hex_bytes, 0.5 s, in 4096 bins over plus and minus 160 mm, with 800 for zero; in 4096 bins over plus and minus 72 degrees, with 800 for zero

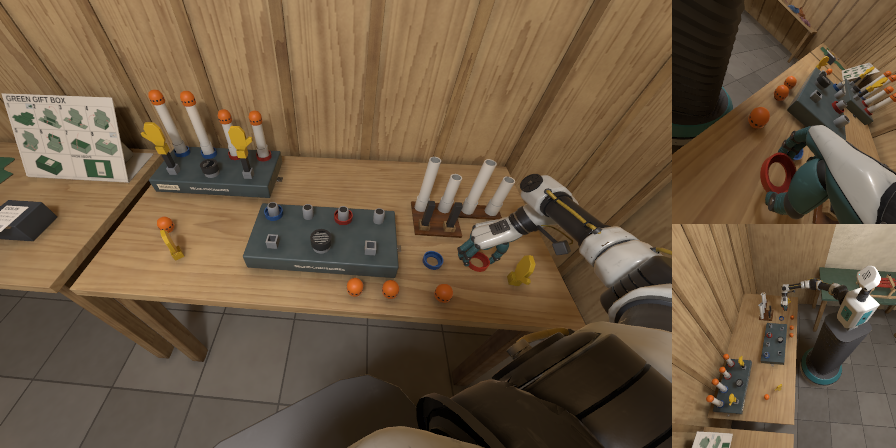R 384 646 440, 1 100 0, -100 1 2, 51, tips 16 12 124, 24 77 125, 6 78 125, -10 40 60, -21 40 54. Base. Head -25 48. Camera 721, 0 75 66, 100 0 0

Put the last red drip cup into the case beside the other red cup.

5CFC36596801803A419FA8008008008008008008008008008018077F47F88137E6800800800800800
